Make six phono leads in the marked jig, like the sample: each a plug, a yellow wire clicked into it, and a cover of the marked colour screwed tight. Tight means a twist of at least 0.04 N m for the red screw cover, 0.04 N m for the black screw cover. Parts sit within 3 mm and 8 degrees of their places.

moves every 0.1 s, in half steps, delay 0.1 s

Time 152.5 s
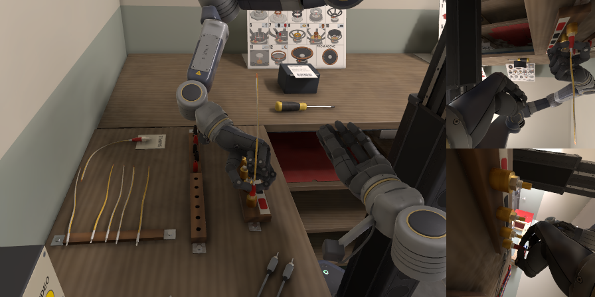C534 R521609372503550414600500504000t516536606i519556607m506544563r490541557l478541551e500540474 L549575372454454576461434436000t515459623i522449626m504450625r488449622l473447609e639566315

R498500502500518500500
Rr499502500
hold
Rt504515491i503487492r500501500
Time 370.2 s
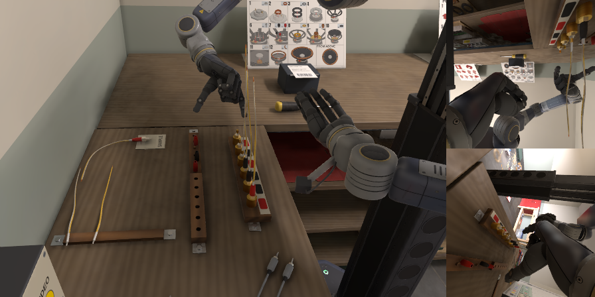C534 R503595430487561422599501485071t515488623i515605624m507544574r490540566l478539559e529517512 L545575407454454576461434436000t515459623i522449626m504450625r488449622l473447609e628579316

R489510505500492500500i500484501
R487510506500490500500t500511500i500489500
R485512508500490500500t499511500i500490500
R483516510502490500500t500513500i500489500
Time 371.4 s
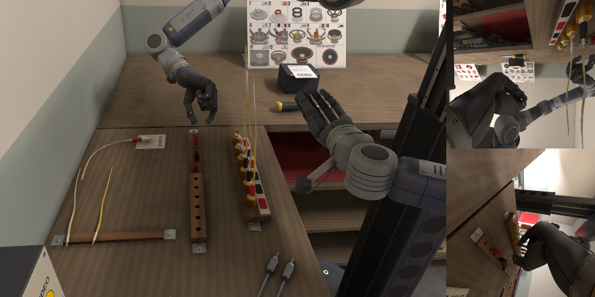C534 R491605437506561421600500508006t516530623i516559624m507544573r490540565l479539559e516527502 L545575407454454576461434436000t515459623i522449626m504450625r488449622l473447609e628579316

R483514508502490500500t499498501i499505501m500500501r500500501l500500501
R485512508502490500500t499498501
R489510505500492500500t499496501
R493508505500494500500
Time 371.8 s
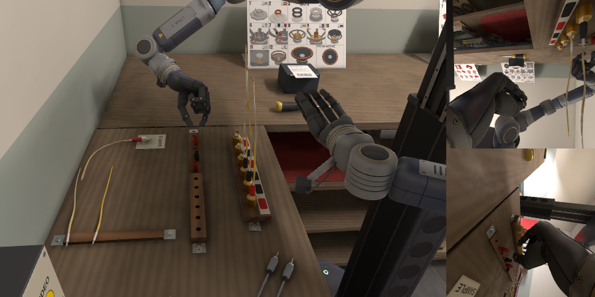C534 R487608439513562422599500516007t515531624i516563625m507544574r490540566l479539560e511531496 L545575407454454576461434436000t515459623i522449626m504450625r488449622l473447609e628579316

R496504502500496502500
hold
hold
hold
hold
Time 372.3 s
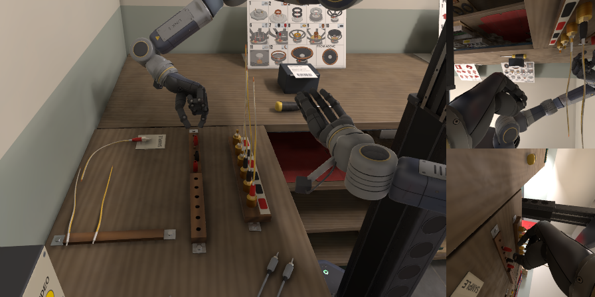C534 R486609440514562423598500518008t515530624i515563625m507544574r490540566l479539560e510532494 L545575407454454576461434436000t515459623i522449626m504450625r488449622l473447609e628579316

R501504496
R503512490
R504520485500498500500
R504524483
R506522483
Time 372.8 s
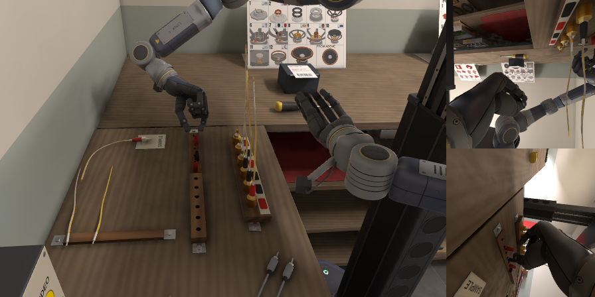C534 R486612438515562423598500519008t515530624i515563625m507544574r490540566l479539560e509534493 L545575407454454576461434436000t515459623i522449626m504450625r488449622l473447609e628579316

R504518485
R505514489
R503508494
hold
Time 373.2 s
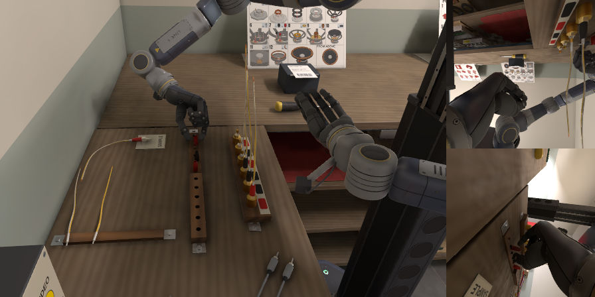C534 R487617435515562423598500519008t515530624i515563625m507544574r490540566l479539560e508537491 L545575407454454576461434436000t515459623i522449626m504450625r488449622l473447609e628579316

hold
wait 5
Rt500505500i500496500
hold
R504498500i500496500
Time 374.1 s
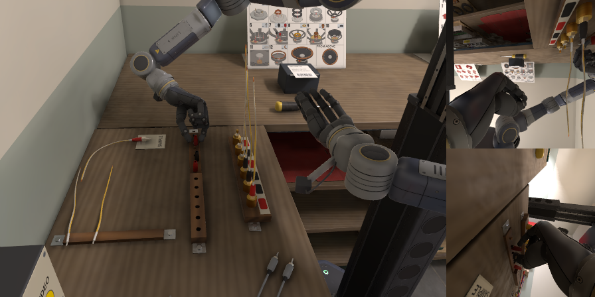C534 R487617435515562423598500519005t515532624i515561625m507544574r490540566l479539560e508537491 L545575407454454576461434436000t515459623i522449626m504450625r488449622l473447609e628579316

Rt500504500i501495500
R502498500t500504500
Rt500501500i500499500
Rt501505498i501495498m500500498r500500498l500500499
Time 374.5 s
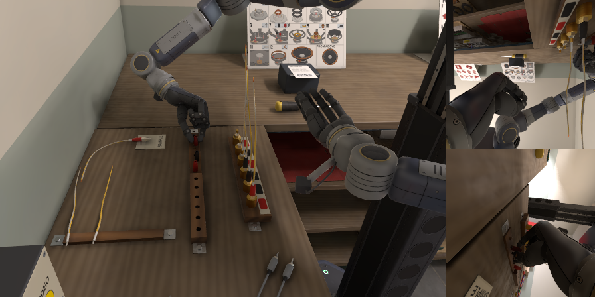C534 R487617435515562423598500519001t515535625i516558626m507544574r490540566l479539560e508537491 L545575407454454576461434436000t515459623i522449626m504450625r488449622l473447609e628579316

Rt501506498i501494498m500500497r500500497l500500497
Rt501507498i501493498m500500497r500500497
Rm500500497r500500497l501500497
Ri501493498m500500497r500500497
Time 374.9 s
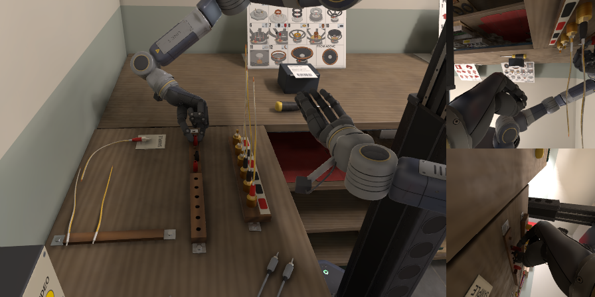C534 R487617435515562423598500519000t515536624i516558626m507544571r490540563l479539557e508537491 L545575407454454576461434436000t515459623i522449626m504450625r488449622l473447609e628579316

Rm500500497r500500497l501501498
hold
Rm500500497r500501498l500501498e504512503
Re509520507
